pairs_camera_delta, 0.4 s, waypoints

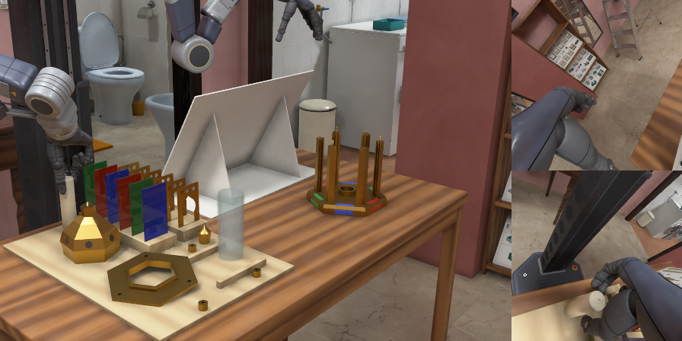R -383 23 1281, -1 95 32, -6 -32 94, 46, tips 15 17 124, 24 77 125, 6 77 125, -10 40 66, -21 39 60. L 118 -363 1722, -1 94 33, -94 10 -31, 96, tips 15 12 123, 21 -106 124, 4 -106 125, -13 -107 122, -28 -104 102. Base. Camera 553, 1 -94 -33

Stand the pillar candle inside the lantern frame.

R: position x=+0 y=+0 z=+0 grip=-6 thumb thumb_x=+0 thumb_y=+6 thumb_z=+0 index index_x=+0 index_y=-5 index_z=+0 middle middle_x=+0 middle_y=-5 middle_z=+0 ring ring_x=-1 ring_y=+0 ring_z=+0 little little_x=+1 little_y=+0 little_z=+0 | L: position x=+0 y=+0 z=+0 | base forward=+0 left=+0 turn_left=+0.0
